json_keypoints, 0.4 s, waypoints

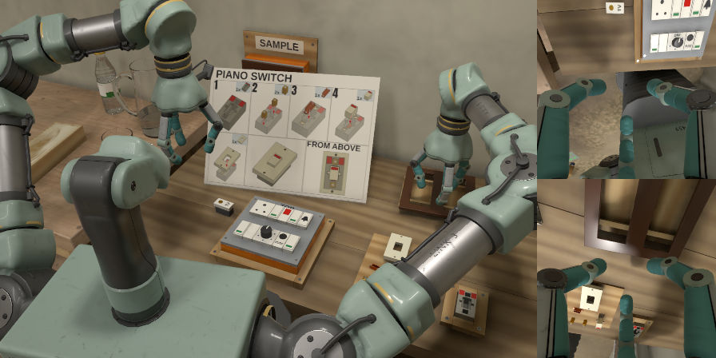R 557 -406 97, -1 1 -100, -43 -90 0, 55, tips 0 -35 146, 31 18 147, -31 18 146. L 379 79 264, 0 -1 -100, 25 -97 1, 56, tips 0 36 147, 31 -18 147, -31 -18 147. Base. Camera -273 -247 707, 78 21 -59, 23 -97 -4
{"right": {"points": [558.7, -406.7, 217.4, 573.2, -371.7, 97.5, 541.1, -439.8, 97.4], "thumb": [0.0, -35.2, 146.5], "index": [30.8, 17.9, 146.5], "middle": [-31.3, 18.0, 146.4]}, "left": {"points": [379.1, 79.7, 384.3, 388.8, 42.4, 264.5, 369.8, 115.6, 264.1], "thumb": [0.0, 35.9, 146.5], "index": [30.8, -18.0, 146.7], "middle": [-31.1, -17.9, 146.7]}, "base": [0.0, 0.0, 0.000]}

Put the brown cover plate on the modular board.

{"right": {"points": [574.0, -416.2, 170.4, 596.1, -385.7, 50.3, 550.4, -446.3, 50.5], "thumb": [0.0, -35.1, 146.5], "index": [30.9, 17.9, 146.5], "middle": [-31.6, 17.5, 146.3]}, "left": {"points": [379.2, 96.8, 379.8, 388.6, 61.2, 259.5, 368.9, 134.2, 260.1], "thumb": [0.0, 35.1, 146.8], "index": [30.8, -18.2, 146.7], "middle": [-31.1, -18.0, 146.7]}}
